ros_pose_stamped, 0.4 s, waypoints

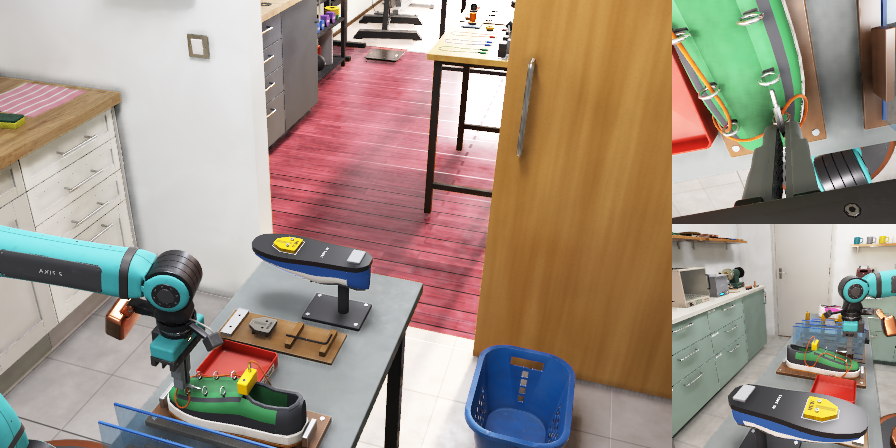R 391 158 950, -5 -1 -100, 18 -98 0, 5. Camera 1139 -560 1851, -44 75 -50, 86 50 0
pose: {position: {x: 0.3910, y: 0.1580, z: 0.9496}, orientation: {x: 0.995, y: 0.093, z: -0.024, w: 0.003}}
gripper: {position: 0.0047}

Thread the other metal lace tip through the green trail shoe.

pose: {position: {x: 0.4008, y: 0.1597, z: 0.9476}, orientation: {x: 0.995, y: 0.093, z: -0.024, w: 0.003}}
gripper: {position: 0.0000}
